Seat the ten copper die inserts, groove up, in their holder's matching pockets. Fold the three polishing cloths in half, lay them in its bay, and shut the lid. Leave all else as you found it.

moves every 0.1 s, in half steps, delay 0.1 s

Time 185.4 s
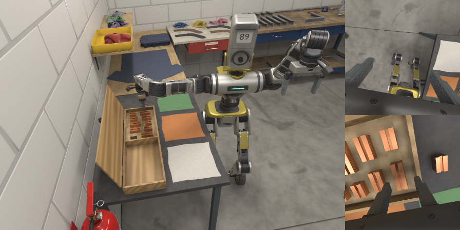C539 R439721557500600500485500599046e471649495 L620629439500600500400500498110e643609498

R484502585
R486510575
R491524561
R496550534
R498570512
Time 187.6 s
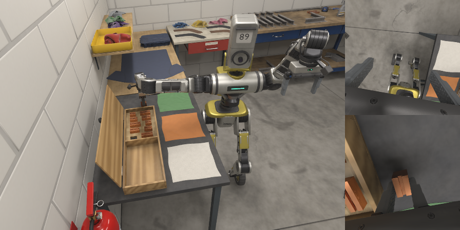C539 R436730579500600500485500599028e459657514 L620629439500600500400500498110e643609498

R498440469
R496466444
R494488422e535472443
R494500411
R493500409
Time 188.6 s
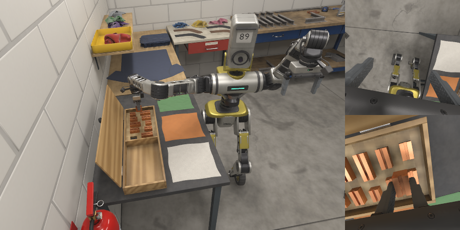C539 R433718541500600500485500599028e479649486 L620629439500600500400500498110e644609498

R494498413
R494496411
R494496411
R492498411e537502474
R492498413e532502480
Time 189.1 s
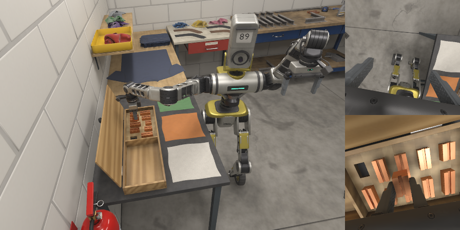C539 R431718520500600500485500599028e488650478 L620629439500600500400500498110e644609498

R494498411e530504481
R495502416
R496520434
R496538457
R498544477
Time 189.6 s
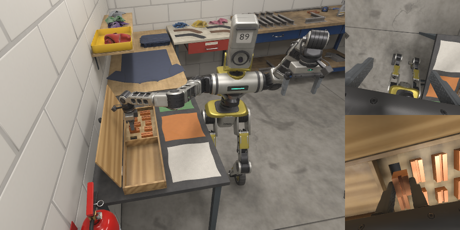C539 R429720498500600500485500599028e496653472 L620629439500600500400500498110e643609498

R500538492498498500500
R500522502
R500506502
hold
hold
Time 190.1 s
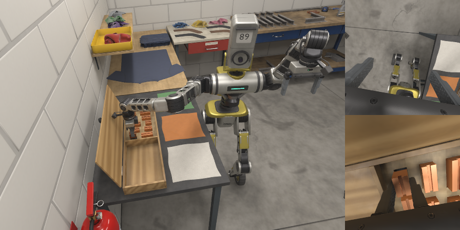C539 R428728495500600500484500599028e495657472 L620629439500600500400500498110e643609498

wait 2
R500500500
R500504500
R500508500502500500500
R500508500
R500506500
R500504500
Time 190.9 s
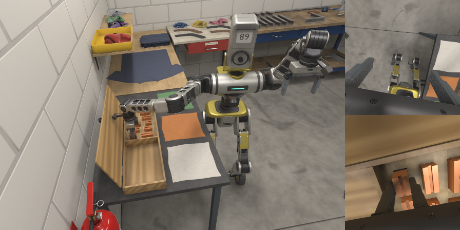C539 R429730495500600501484500599028e495658471 L620629439500600500400500498110e643609498

R500504500
R500504500
R500506500
R500506500
R500506500
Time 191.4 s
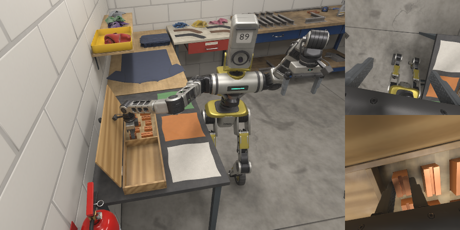C539 R428732495500600501484500599028e494660471 L620629439500600500400500498110e643609498

R502506500
R502506500
R500506500
hold
hold
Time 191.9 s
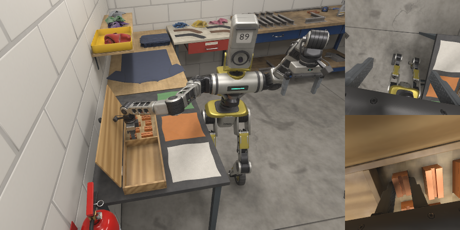C539 R429734495500600500484500599028e494661471 L620629439500600500400500498110e643609498

hold
R500498500
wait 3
R500500500500500500510
R500500500500500500508
hold
hold
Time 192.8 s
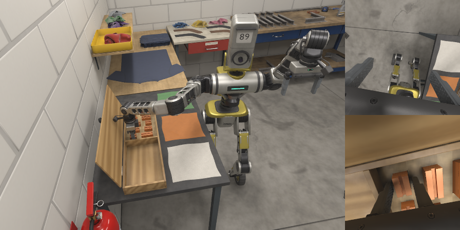C539 R429734495500600500484500599038e494661471 L620629439500600500400500498110e643609498

hold
hold
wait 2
R500486500
R502468502500500502524
R505448505
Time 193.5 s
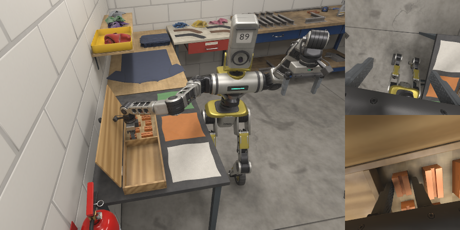C539 R428733495500600500484500599036e494660471 L620629439500600500400500498110e643609498

R508434512
R520434526
R533442543
R537448550500502498500
R539450552e515460507
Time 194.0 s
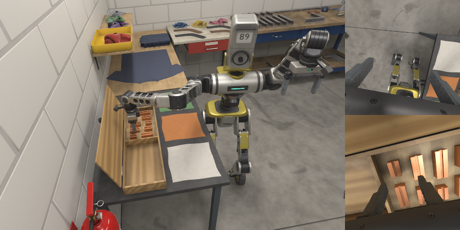C539 R434716502499600500485500599060e499651471 L620629439500600500400500498110e643609498

R539450552e515462507
R537452550
R531462540
R521474528
R510488514
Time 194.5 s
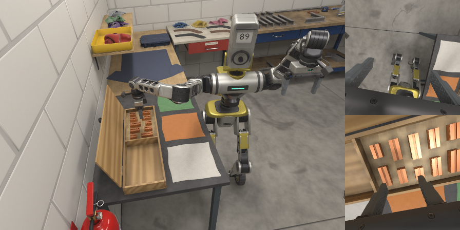C539 R443704514500600500485500599060e503643473 L620629439500600500400500498110e644609498

hold
R500500500
hold
hold
L500502500
Re502502502 L500508500e500508500
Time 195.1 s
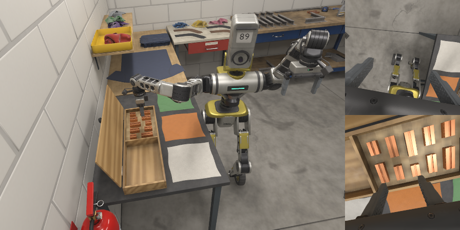C539 R444703515500600500485500599060e503643473 L620629439500600500400500498110e644609498

R500498500e502506502 L500512500e498516500
Re502510502 L500516500e498520500
Re502512502 L500520500e498522500
Re503516505 L500526500e500526500
Re503518505 L500530500e500530500
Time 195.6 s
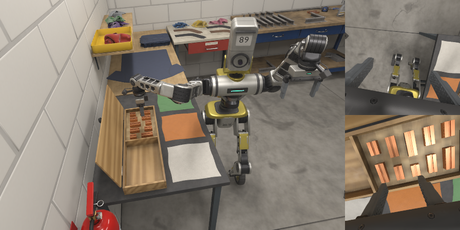C539 R444703515500600500485500599060e503645473 L620633439500600500400500498110e644612498

Re503522505 L500532500e500534500
Re503524507 L500536500e500538500
Re503524507 L500538500e500540500
Re502524509 L500540500e500540500
Re502524509 L500542500e502540500
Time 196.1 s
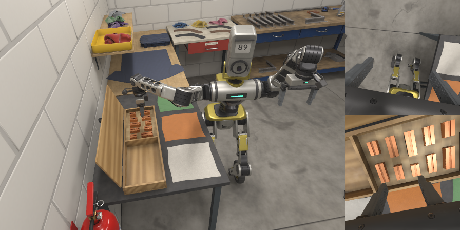C539 R444703515500600500485500599060e504651475 L620643439500600500400500498110e644622498

Re502526509 L500544500e502540502
Re502526509 L500544500e502540502
Re500526508 L500544500e502540500
Re500526510 L500542500e502540500
Re500524510 L500542500e502540500
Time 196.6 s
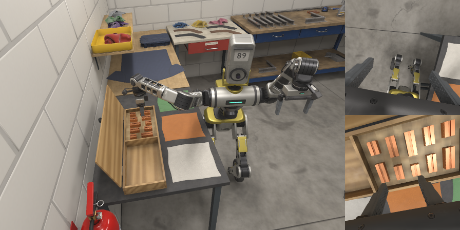C539 R444702515500600500485500599060e505659478 L620656439500600500400500498110e644635499

Re500524510 L500540500e500540500
Re500526510 L500538500e498540500
Re500524512 L500536500e496542499
Re500524512 L500532500e494542497
Re500522510 L500528500e494536497
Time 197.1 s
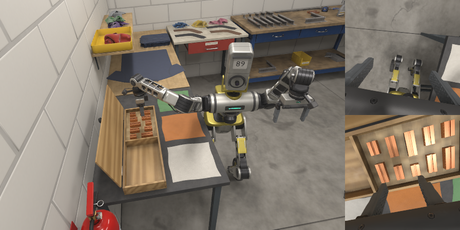C539 R444703515500600500485500599060e505664480 L620666439500600500400500498110e644644499

R500502500e499516508 L500524500e498526500
Re499512506 L500520500e500518500
L500514500e502514500
L500510500e502510500
Le500506500
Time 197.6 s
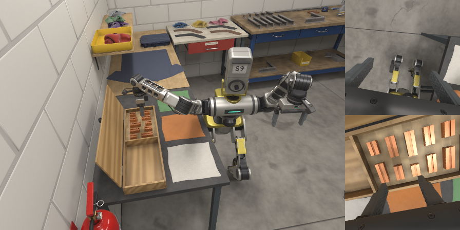C539 R444703515500600500485500599060e505669482 L620671439500600500400500498110e643651498

hold
hold
hold
B500500507
B500500523
R500500498 L502502500 B500500539
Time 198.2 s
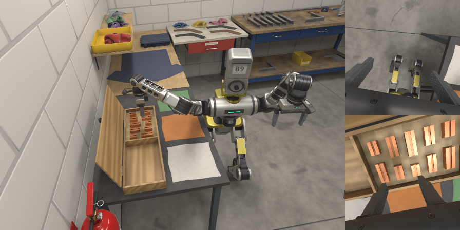C539 R444703514500600500485500599060e505669482 L621671439500600500400500498110e644651498

B500500546
R500500498 L502500500 B500500540
B500500524
B505500507
R500502502 L496500499 B518500499
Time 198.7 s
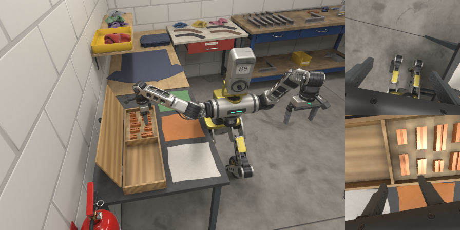C539 R451703495500600501471500596060e515669472 L636671445500600500401500484110e650651507

R500502500 B534500498
B546500500
B552500500
B552500500
B544500500
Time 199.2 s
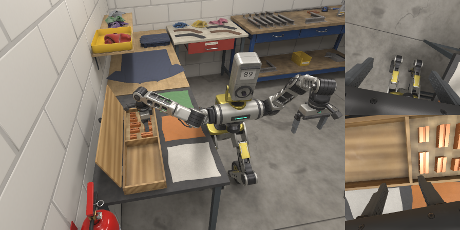C539 R453703478500600500472500596060e518669454 L638671427500600500401500484110e653651489

B530500500
B513500500
B501500497
B498500490
B499500482
